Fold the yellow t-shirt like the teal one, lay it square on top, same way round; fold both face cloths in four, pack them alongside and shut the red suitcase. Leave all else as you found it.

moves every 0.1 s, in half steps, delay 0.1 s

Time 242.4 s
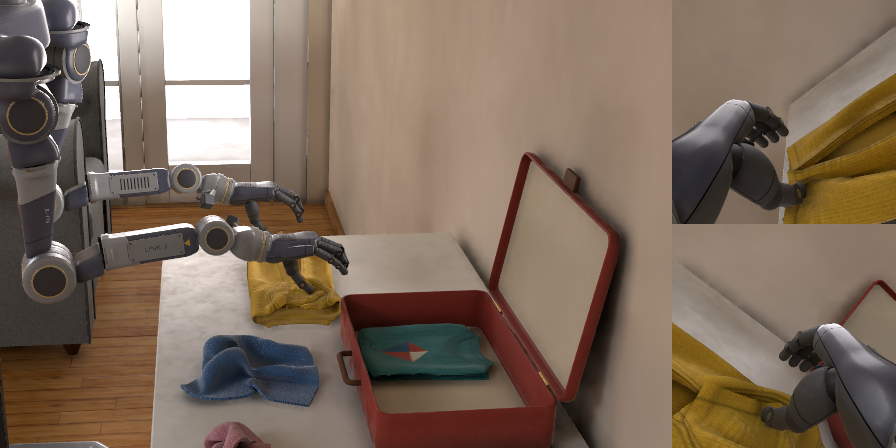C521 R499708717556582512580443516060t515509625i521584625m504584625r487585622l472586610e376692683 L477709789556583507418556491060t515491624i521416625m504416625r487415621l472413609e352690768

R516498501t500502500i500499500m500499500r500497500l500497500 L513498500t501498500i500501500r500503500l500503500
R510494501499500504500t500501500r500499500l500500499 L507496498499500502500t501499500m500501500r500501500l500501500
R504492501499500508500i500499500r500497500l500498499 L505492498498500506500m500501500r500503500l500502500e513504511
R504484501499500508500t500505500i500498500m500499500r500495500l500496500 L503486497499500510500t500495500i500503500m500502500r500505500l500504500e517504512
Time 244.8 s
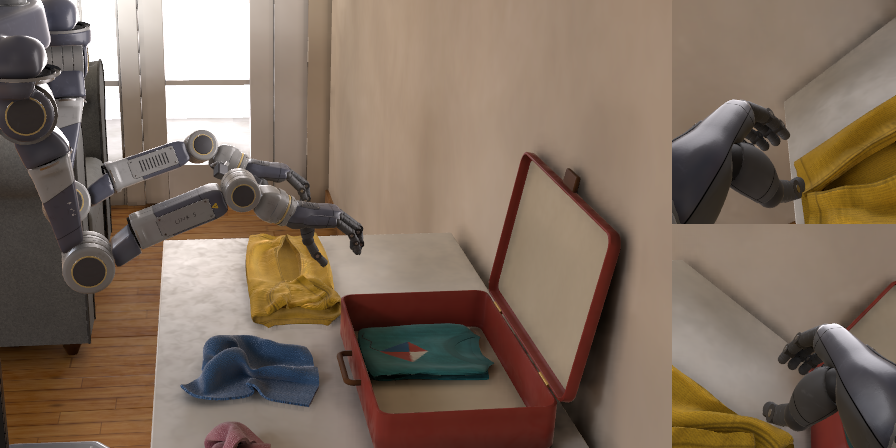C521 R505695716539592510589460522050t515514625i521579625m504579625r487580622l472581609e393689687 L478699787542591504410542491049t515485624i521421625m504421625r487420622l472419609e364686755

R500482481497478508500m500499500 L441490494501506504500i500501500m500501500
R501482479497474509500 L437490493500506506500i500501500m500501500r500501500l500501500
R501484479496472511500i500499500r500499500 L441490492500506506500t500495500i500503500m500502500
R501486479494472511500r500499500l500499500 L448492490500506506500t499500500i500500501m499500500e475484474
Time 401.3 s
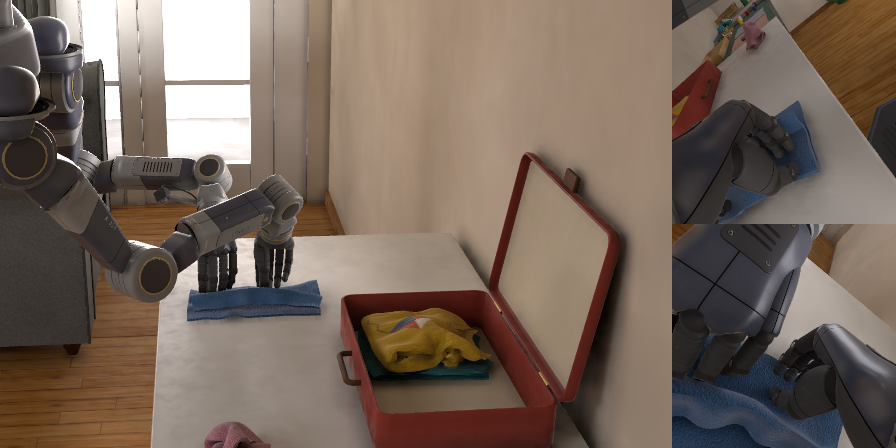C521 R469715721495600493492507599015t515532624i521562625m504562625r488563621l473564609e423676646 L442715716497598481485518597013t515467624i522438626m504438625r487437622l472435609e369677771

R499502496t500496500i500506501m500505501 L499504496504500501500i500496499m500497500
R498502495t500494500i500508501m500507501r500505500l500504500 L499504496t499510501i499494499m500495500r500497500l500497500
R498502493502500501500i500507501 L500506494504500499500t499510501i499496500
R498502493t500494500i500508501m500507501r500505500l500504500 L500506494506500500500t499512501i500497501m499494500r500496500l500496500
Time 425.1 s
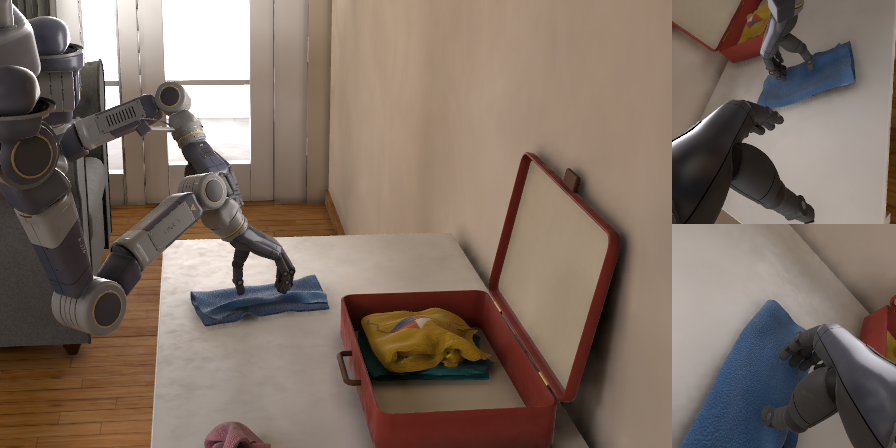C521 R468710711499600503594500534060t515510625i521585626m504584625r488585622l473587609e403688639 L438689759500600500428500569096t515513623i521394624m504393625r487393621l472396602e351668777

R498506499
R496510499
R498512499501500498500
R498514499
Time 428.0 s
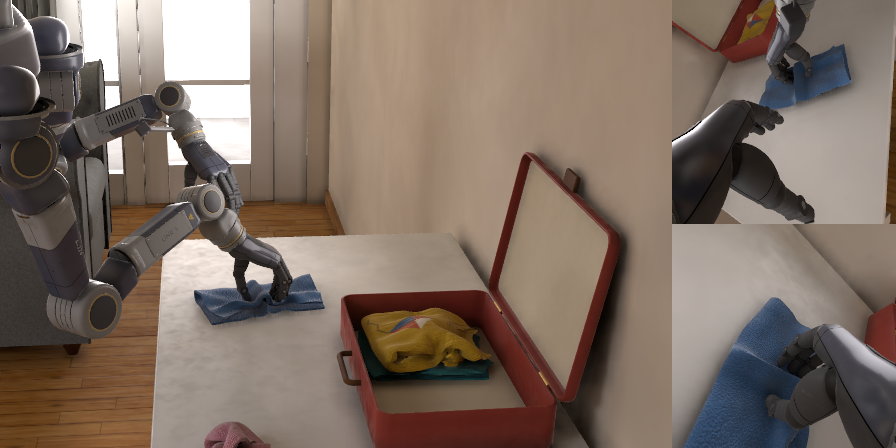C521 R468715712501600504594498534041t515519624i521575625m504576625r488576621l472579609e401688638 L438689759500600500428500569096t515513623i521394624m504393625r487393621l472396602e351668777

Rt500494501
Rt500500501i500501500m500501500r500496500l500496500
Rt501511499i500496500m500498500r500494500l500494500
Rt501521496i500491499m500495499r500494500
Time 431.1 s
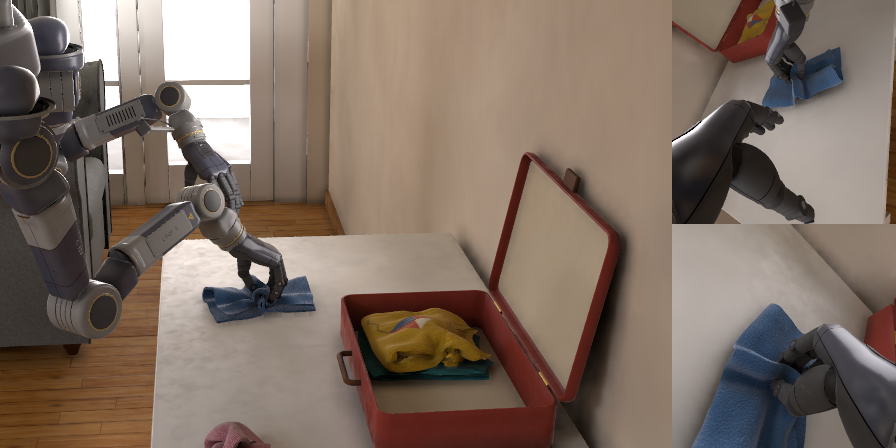C521 R468714712501600504594498534005t518542622i523563626m504562626r487558622l472557609e401688638 L438689759500600500428500569096t515513623i521394624m504393625r487393621l472396602e351668777

Rt502528485m500488495
hold
hold
Rm501488495
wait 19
R497500497
R497492497
R497482497
R499472497r501497500
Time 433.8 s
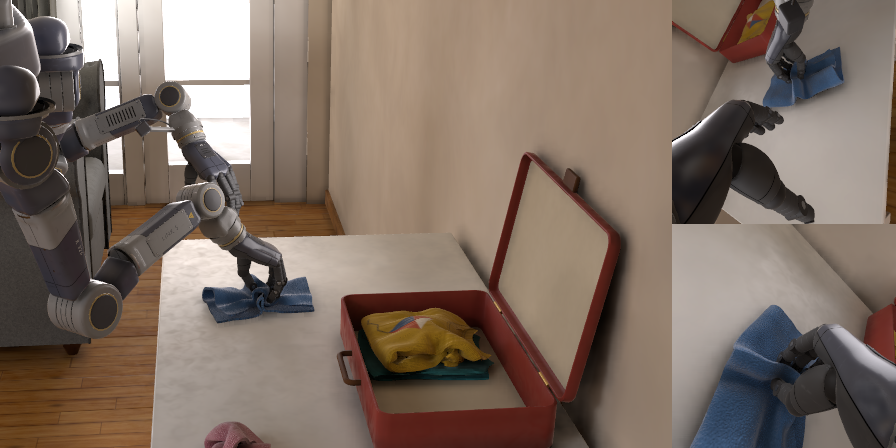C521 R468713712500600504594499534005t518542622i524562626m504561626r487557622l472557609e402688638 L438689759500600500428500569096t515513623i521394624m504393625r487393621l472396602e351668777

R499462497500502500500l501499500
R499458497498502499500
R499456497498504499500
R499458497
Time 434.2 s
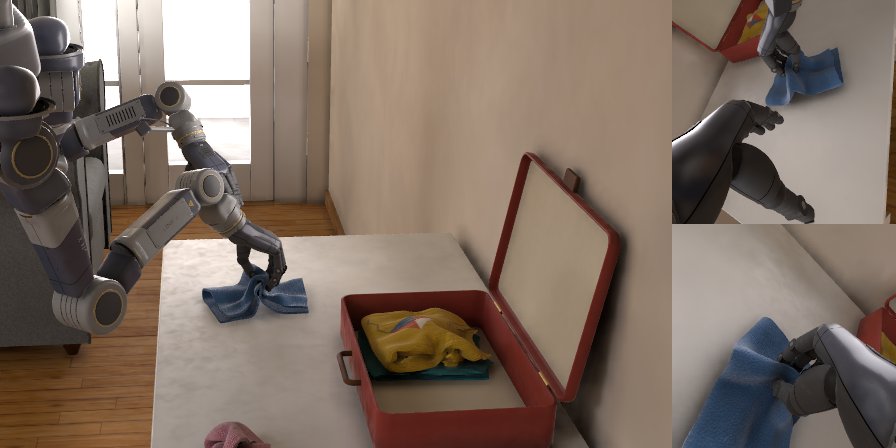C521 R468707711500600504594499533005t518542622i524562626m504561626r487556623l473557609e403687640 L438689759500600500428500569096t515513623i521394624m504393625r487393621l472396602e351668777

R499456496497504501500
R500458494497504501500
R502458494498504499500
R501458492498504499500
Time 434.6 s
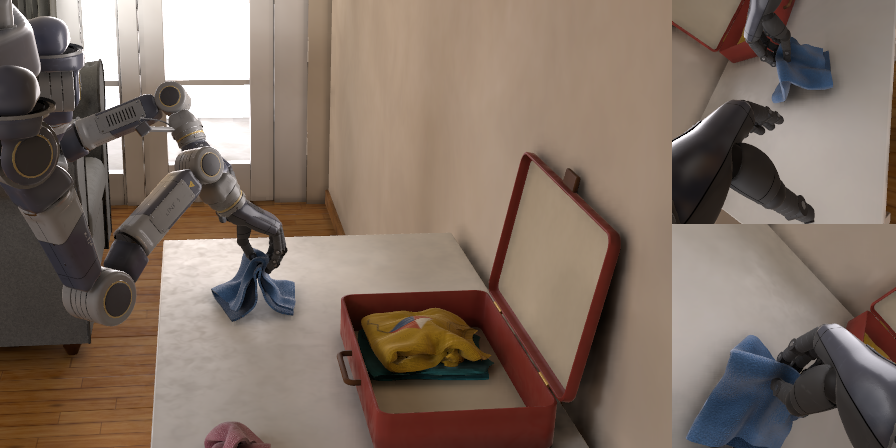C521 R468696711500600502595500530005t518542622i524562626m504561626r487556623l473556609e407684645 L438689759500600500428500569096t515513623i521394624m504393625r487393621l472396602e351668777

R501456492498504499500
R501458492497504501500
R501462492
R501468492500502500500
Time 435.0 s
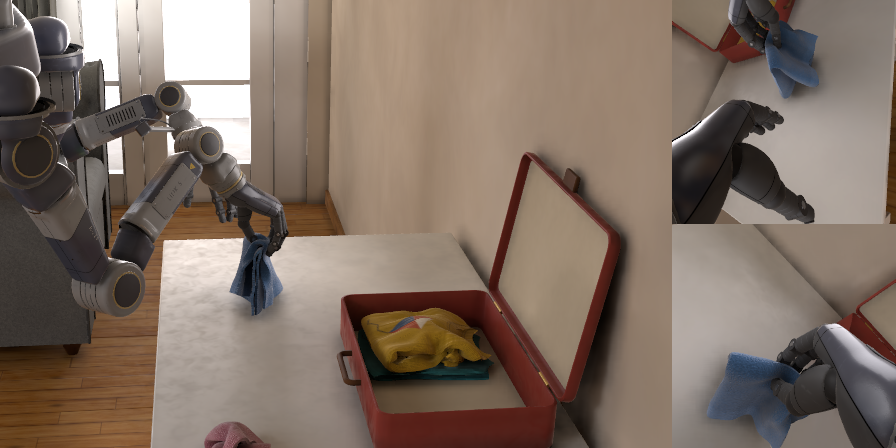C521 R468687709500600500596500527005t518542622i524562626m504561626r487556623l473556609e411682648 L438689759500600500428500569096t515513623i521394624m504393625r487393621l472396602e351668777

R500476494500504500500
R499482496
R499490496
hold
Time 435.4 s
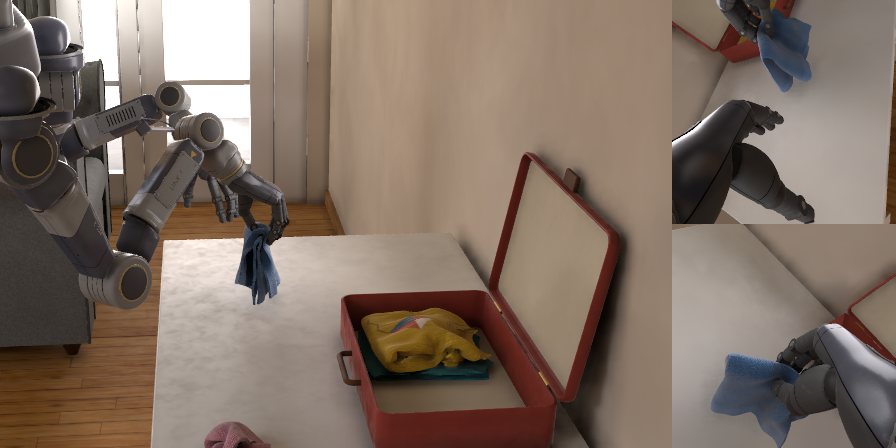C521 R469683709500600500597500526005t518542622i524562626m504561626r487556623l473556609e412681650 L438689759500600500428500569096t515513623i521394624m504393625r487393621l472396602e351668777

hold
hold
hold
hold
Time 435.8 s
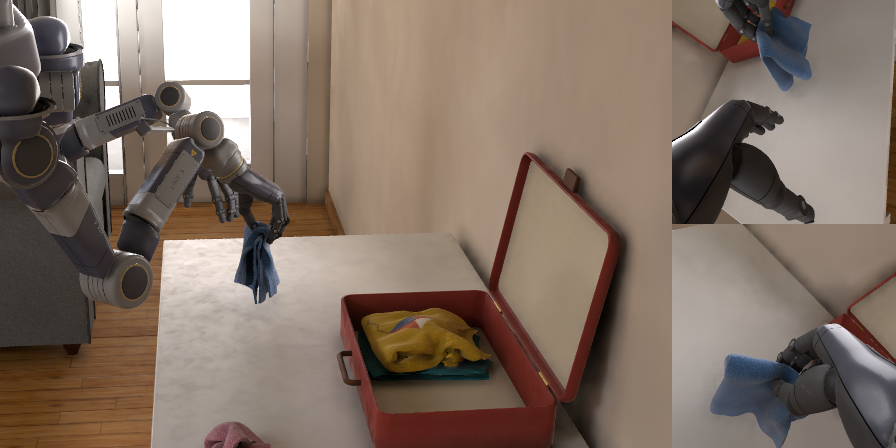C521 R469682708500600500597500526005t518542622i524562626m504561626r487556623l473556609e412681650 L438689759500600500428500569096t515513623i521394624m504393625r487393621l472396602e351668777

hold
hold
hold
hold
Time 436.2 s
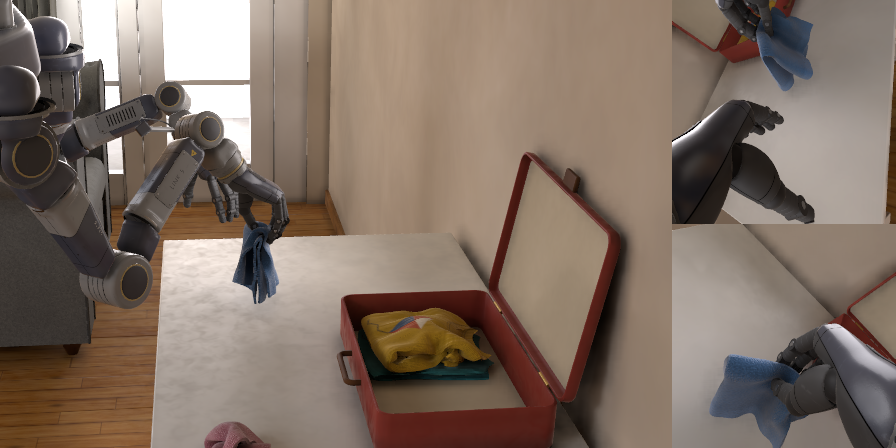C521 R469682708500600500597500526005t518542622i524562626m504561626r487556623l473556609e412681650 L438689759500600500428500569096t515513623i521394624m504393625r487393621l472396602e351668777

hold
hold
hold
hold
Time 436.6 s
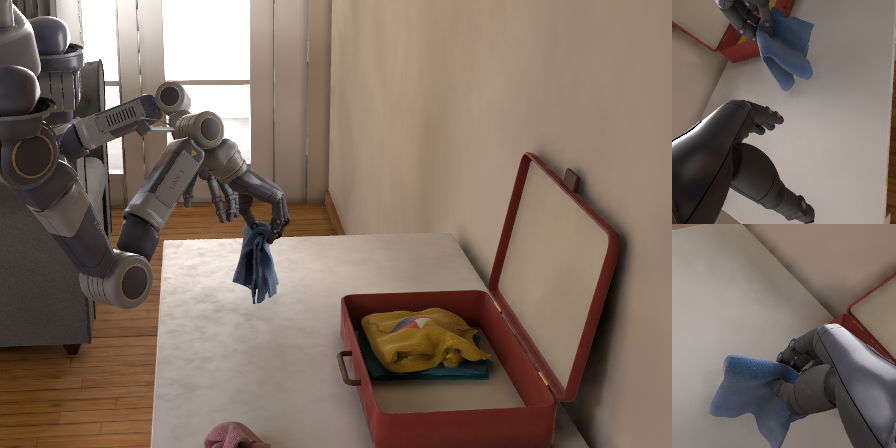C521 R469683708500600500597500526005t518542622i524562626m504561626r487556623l473556609e412681650 L438689759500600500428500569096t515513623i521394624m504393625r487393621l472396602e351668777

hold
hold
hold
hold
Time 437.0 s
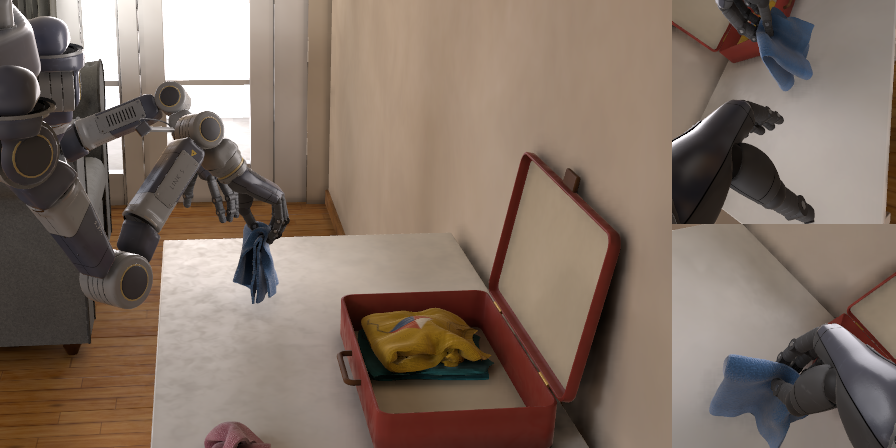C521 R469683708500600500597500526005t518542622i524562626m504561626r487556623l473556609e412681650 L438689759500600500428500569096t515513623i521394624m504393625r487393621l472396602e351668777

hold
hold
hold
hold
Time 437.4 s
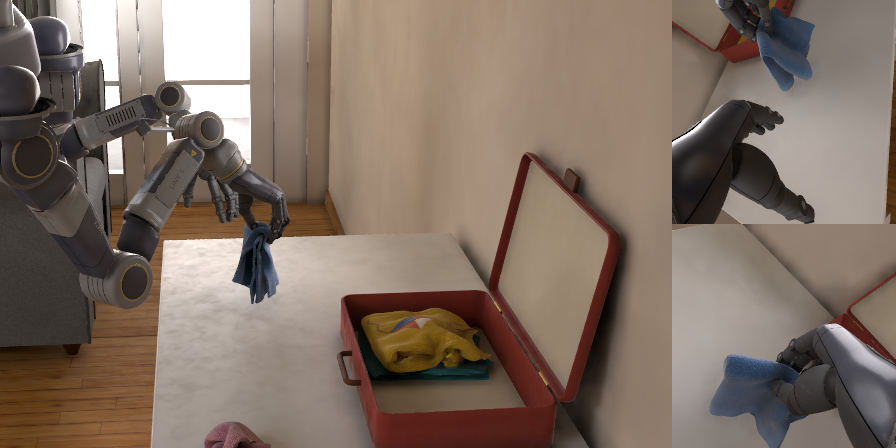C521 R469683708500600500597500526005t518542622i524562626m504561626r487556623l473556609e412681650 L438689759500600500428500569096t515513623i521394624m504393625r487393621l472396602e351668777

hold
hold
hold
hold
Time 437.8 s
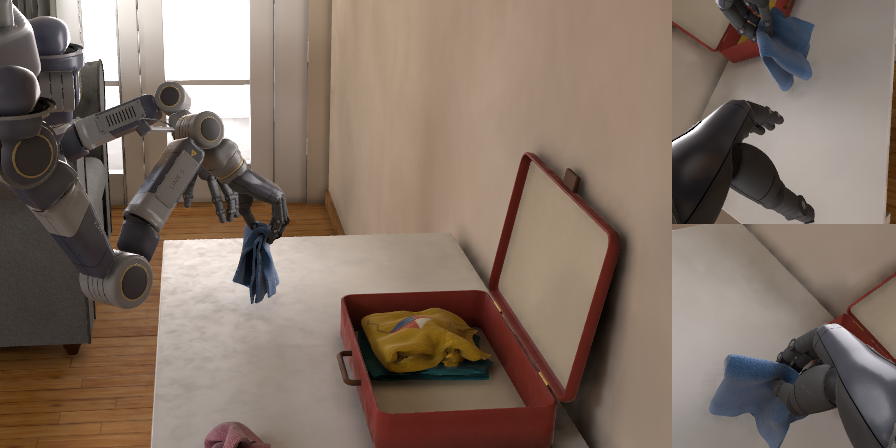C521 R469683708500600500597500526005t518542622i524562626m504561626r487556623l473556609e412681650 L438689759500600500428500569096t515513623i521394624m504393625r487393621l472396602e351668777

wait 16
B501498502
B504489512
B510475526
B516462539
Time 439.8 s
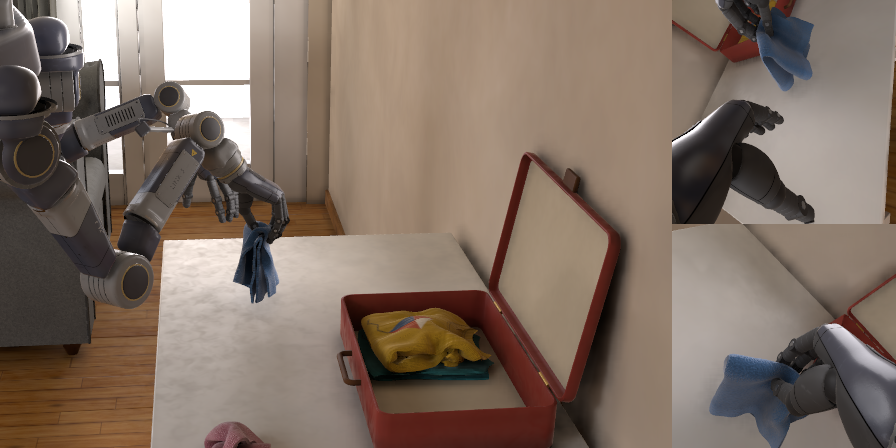C521 R469682709500600500596500527005t518542622i524562626m504561626r487556623l473556609e413681649 L437690759500600499427501568096t515513623i521394624m504393625r487393621l472396602e350668776

B521453547
B523449551
B522451551
R496500505 L497500503500498500500 B518458545
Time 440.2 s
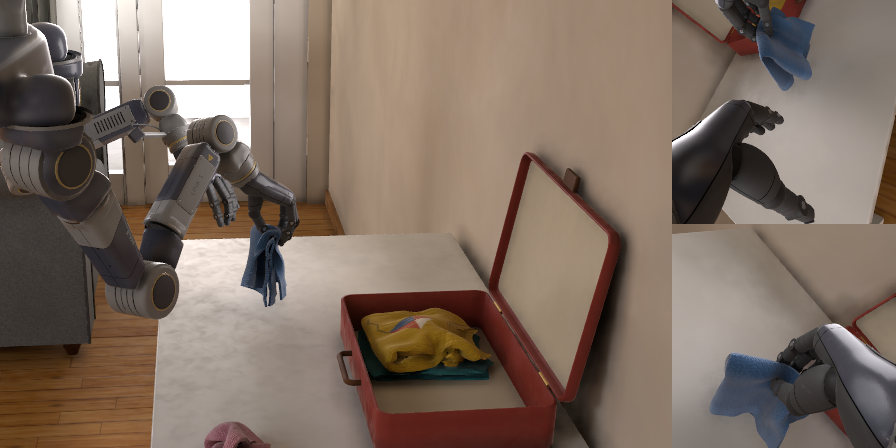C521 R475683704499600500591500541004t519542622i524562626m504561626r487556623l473556609e431681636 L436689749500600500417500556096t515513623i521394624m504393625r487393621l472396602e347668750

Rm501488495 B514468534
B508481520
L495500502
hold
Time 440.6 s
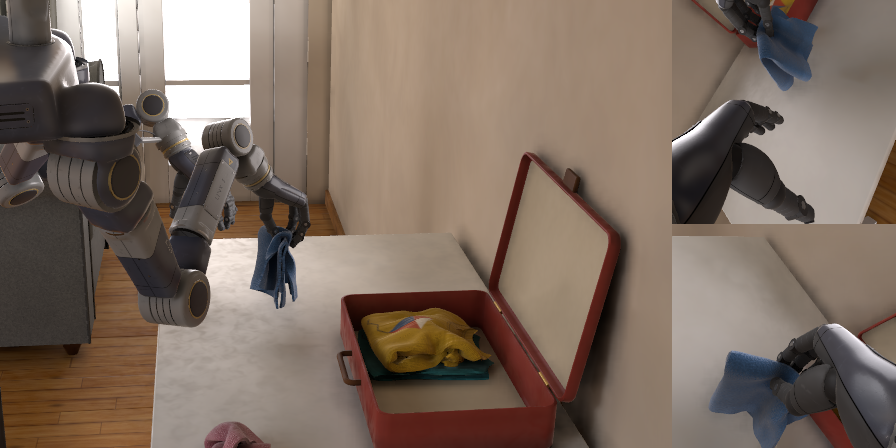C521 R479683703499600500587500549004t519542622i524563626m504561626r488556622l473556609e438681632 L436689744500600500412500548096t515513623i521394624m504393625r487393621l472396602e346668740

hold
hold
hold
hold
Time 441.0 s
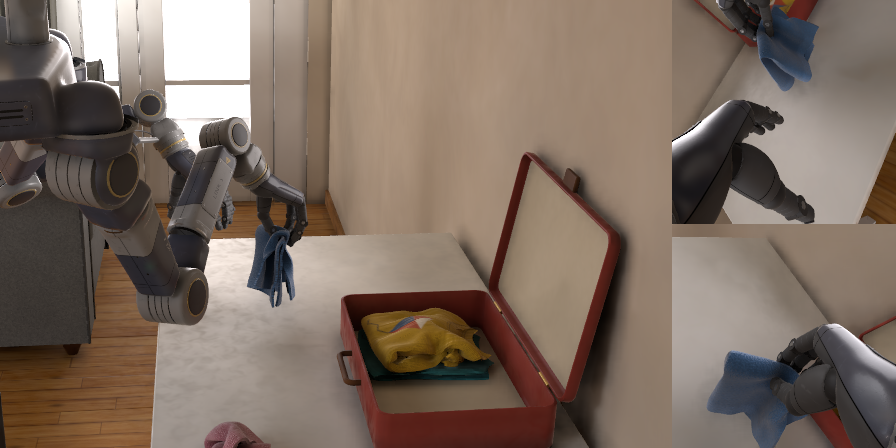C521 R477683704500600500587500549004t519542622i524563626m504561626r488556622l473556609e438681633 L435689745500600500412500548096t515513623i521394624m504393625r487393621l472396602e346668740

hold
hold
hold
hold
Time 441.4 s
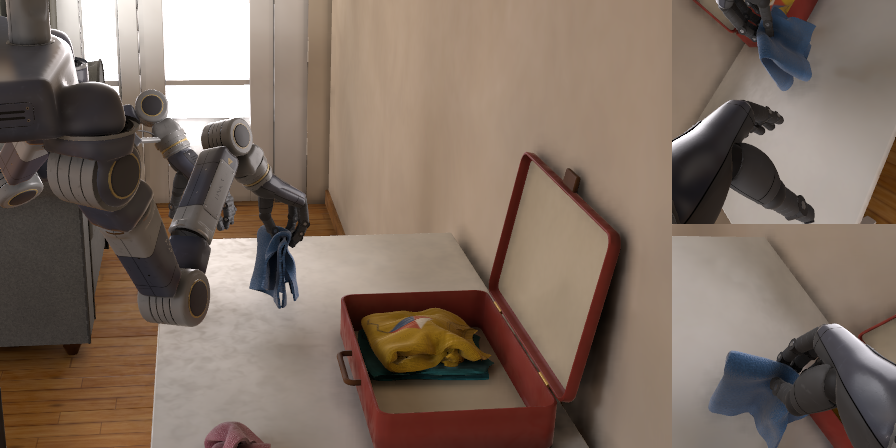C521 R478683704499600500587500549004t519542622i524563626m504561626r488556622l473556609e438681633 L435689745500600500412500548096t515513623i521394624m504393625r487393621l472396602e346668740

hold
hold
hold
hold
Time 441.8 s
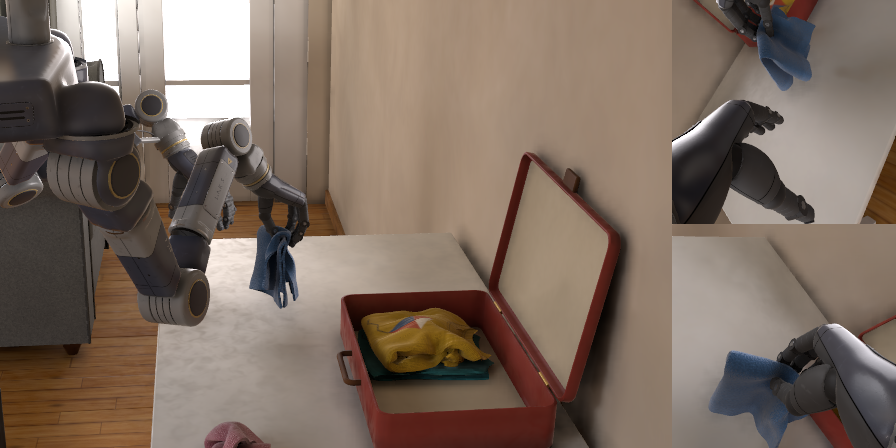C521 R478683704500600500587500549004t519542622i524563626m504561626r488556622l473556609e438681633 L435689745500600500412500548096t515513623i521394624m504393625r487393621l472396602e346668740

hold
hold
R501496485500502500500
R502492469500504500500
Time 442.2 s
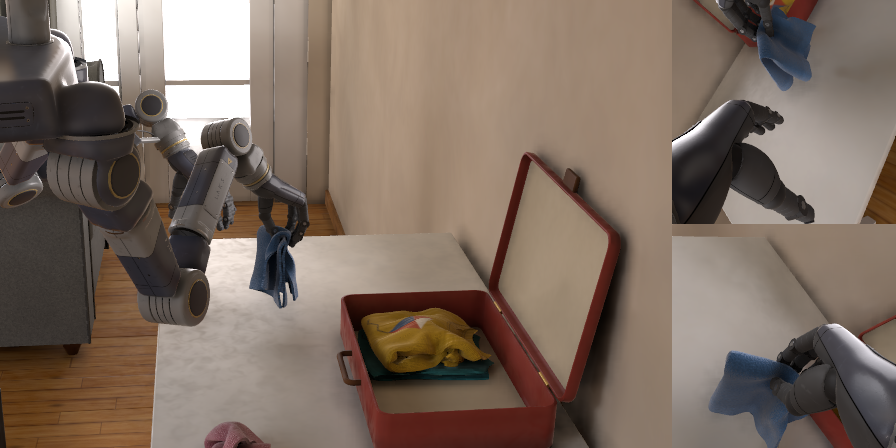C521 R478683704500600500587500549004t519542622i524563626m504561626r488556622l473556609e438681632 L435689745500600500412500548096t515513623i521394624m504393625r487393621l472396602e346668740

R506486453500508500500
R508482441500510500500
R508482429500512500500
R509484419500512500500i496478491
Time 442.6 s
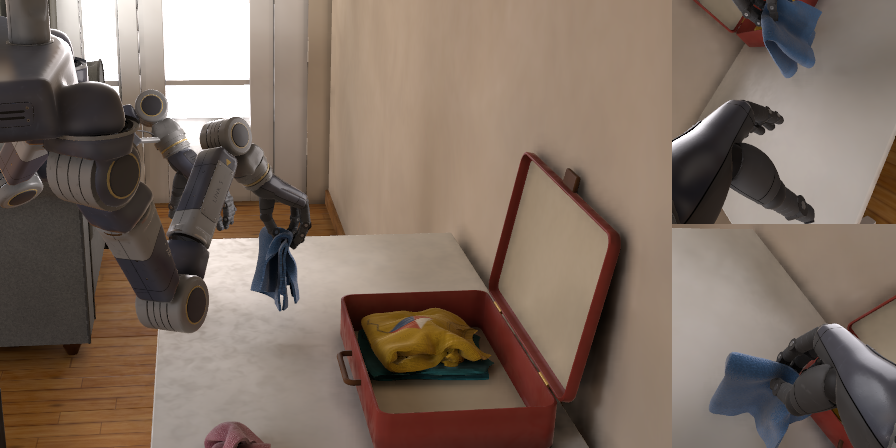C521 R479680693500600500590500544004t519542622i524562626m504561626r488556622l473556609e437683628 L435689745500600500412500548096t515513623i521394624m504393625r487393621l472396602e346668740

R509488414500512500500
R509492414500512500500
R509494414500510500500t502528485
R511496415498510499500i499477491
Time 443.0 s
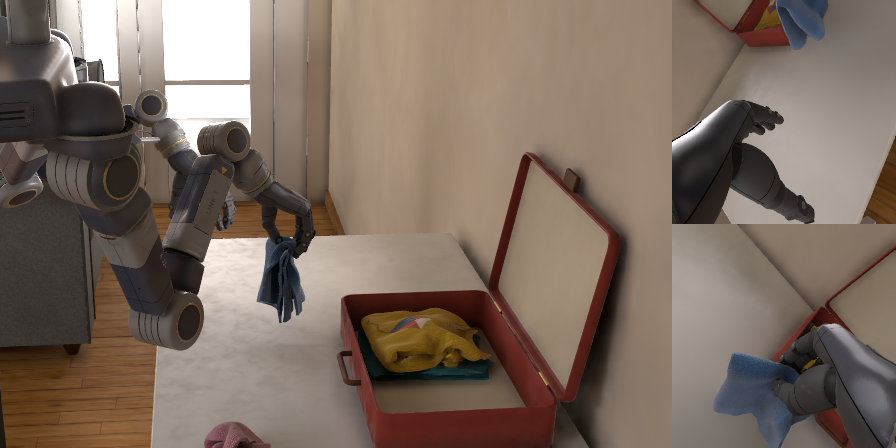C521 R482677675500600501594500535004t517543622i521563626m504561626r488556622l473556609e435687620 L435689745500600500412500548096t515513623i521394624m504393625r487393621l472396602e346668740

R511498415497510501500
R509498414499508502500
R509498414500508500500m500487494r500498499
R509498414500510500500
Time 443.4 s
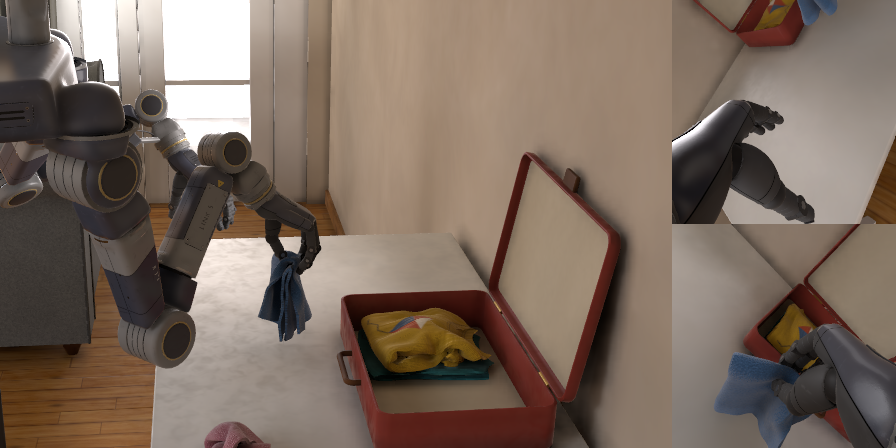C521 R484677658499600501595500530004t517542622i520562626m504561626r488556622l473556609e433689614 L435689745500600500412500548096t515513623i521394624m504393625r487393621l472396602e346668740

R509498414500508500500
R511498413498508499500
R515500414498510499500l500499500
R515500414500510500500
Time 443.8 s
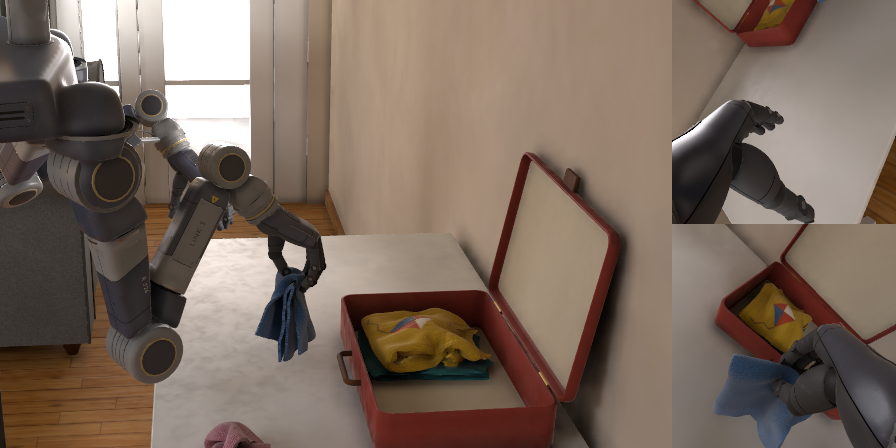C521 R486677640500600501597500524004t516542622i520563626m503561626r487555622l473556609e429691608 L435689745500600500412500548096t515513623i521394624m504393625r487393621l472396602e346668740

R517500415499508502500
R517500415499508504500
R518500417499506504500
R518500419499506504500t504529484
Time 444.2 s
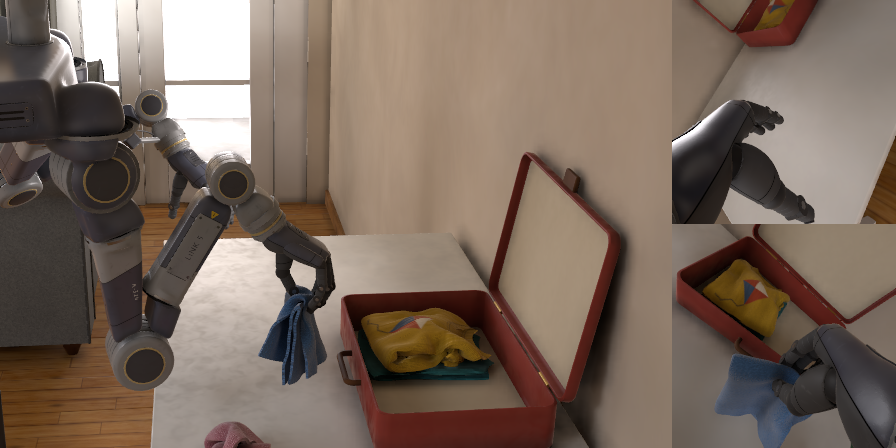C521 R490677619498600500599502517004t516542622i520562626m503561626r487555622l473555609e429691605 L435689745500600500412500548096t515513623i521394624m504393625r487393621l472396602e346668740

R516502425499508504500
R514502435499506504500
R511500449499504502500
R506500464499504502500i500477491
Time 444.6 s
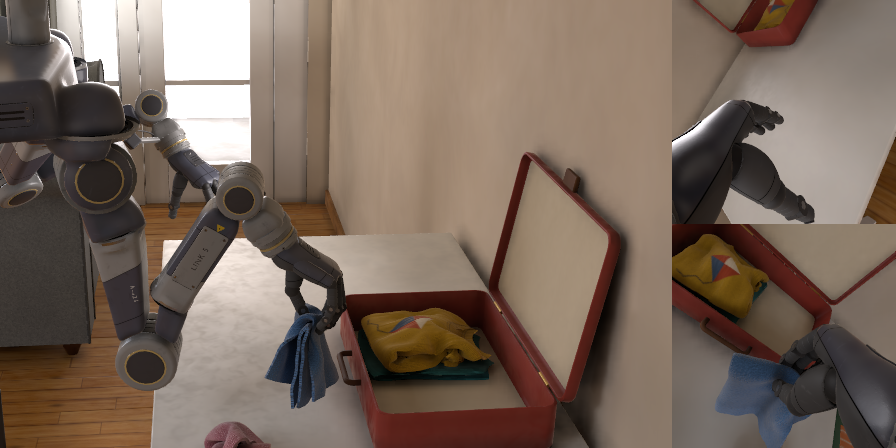C521 R494677604495600500599505513004t516542622i520562626m503561626r487556622l473555609e434690604 L435689745500600500412500548096t515513623i521394624m504393625r487393621l472396602e346668740

R502500482
hold
hold
Rt503530484
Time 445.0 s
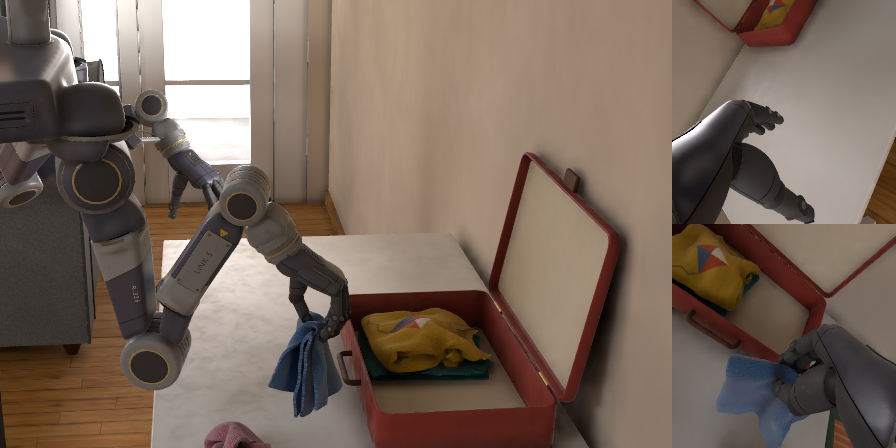C521 R494677600494600500599506511004t517542622i522562626m503561626r487556622l473555609e435690604 L435689745500600500412500548096t515513623i521394624m504393625r487393621l472396602e346668740

hold
R498500499
Rr500497499
R500500500
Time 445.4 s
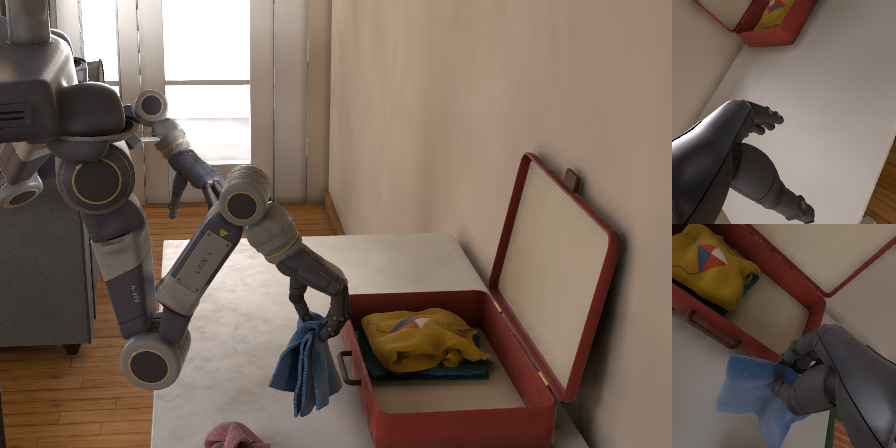C521 R494678601494600500599506511004t517542622i522562626m503561626r487556622l473555609e434690604 L435689745500600500412500548096t515513623i521394624m504393625r487393621l472396602e346668740

hold
R498500499
hold
hold
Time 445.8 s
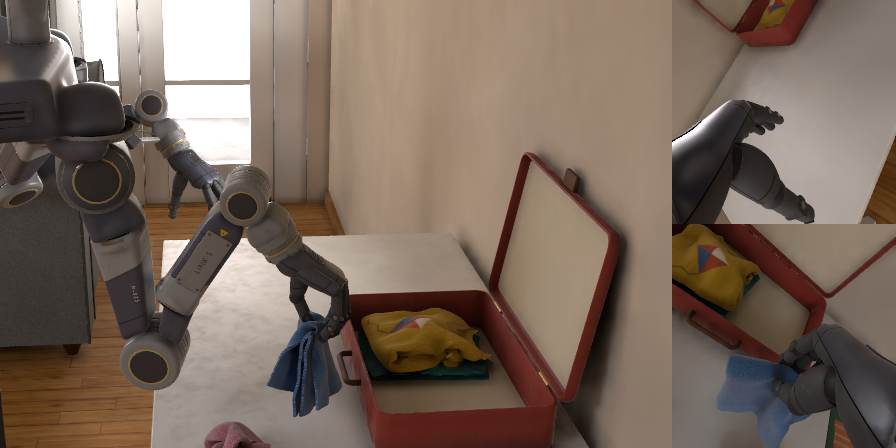C521 R494678601494600500599506511004t517542622i522562626m503561626r487555622l473555609e434690604 L435689745500600500412500548096t515513623i521394624m504393625r487393621l472396602e346668740

hold
hold
hold
hold
